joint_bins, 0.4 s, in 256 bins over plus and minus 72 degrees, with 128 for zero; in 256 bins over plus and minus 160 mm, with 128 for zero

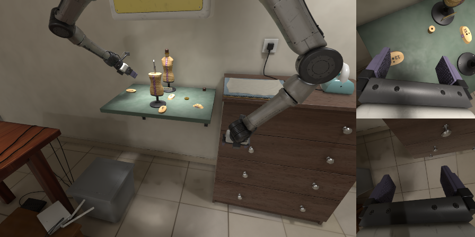R joints -15 44 -75 84 122 48 123, 87 -292 782, 58 0 -82, 0 -100 0, 94. L joints 28 63 -69 80 -54 14 -69, 481 433 978, 57 -41 -71, -58 -81 0, 94. Torso joints 624. Base. Camera -644 -200 1340, 83 22 -51, 24 -97 -3

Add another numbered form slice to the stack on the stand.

128 128 128 128 128 128 128 255 137 115 114 102 129 116 148 255 128 128 128 128
